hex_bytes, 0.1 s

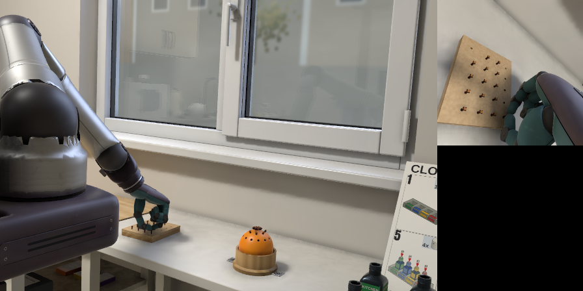R -154 385 1210, 10 99 -14, 80 0 61, 0, tips 17 38 106, 19 53 108, 7 44 68, -10 41 60, -21 41 55. Base. Camera 410, 1 12 99, 100 -5 0

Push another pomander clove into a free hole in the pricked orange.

7BA8207A08207E6837FFF800800800800800800800800800800800800800800800800800800
